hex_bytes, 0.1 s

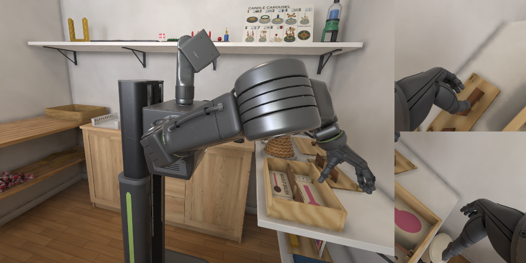R 396 257 466, 0 100 0, 97 0 -26, 81, tips 13 -10 103, 18 89 104, 3 90 105, -11 90 102, -24 88 86. L 602 320 776, -1 100 0, -92 0 40, 26, tips 13 -20 105, 18 -58 105, 3 -59 105, -10 -59 102, -23 -60 92. Base. Camera 422, 1 27 96, 100 -4 0

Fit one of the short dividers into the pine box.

8008008008008008000008008008008008008008008008008008008008008008007FE805812800800800ADD800800800800800800800800800800800800800800800800800800
